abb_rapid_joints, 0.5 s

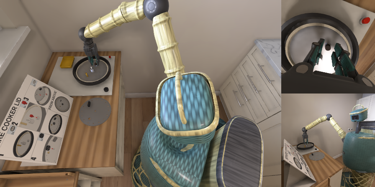R joints 147 23 11 94 -30 -58 75, 783 -332 886, 0 0 -100, -87 -49 0, 34. Torso joints 411. Base. Camera 117 228 1672, 24 -49 -84, -89 -46 1
MoveAbsJ [146.7,22.6,11.2,93.6,-30.0,-58.4,74.9], vmax, fine, tool0;
g_MoveTo 33.9;
Set_torso [411.1];
Set_base [0.0,0.0,0.0];

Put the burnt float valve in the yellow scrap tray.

MoveAbsJ [146.2,22.6,10.9,94.2,-30.1,-57.3,75.0], vmax, fine, tool0;
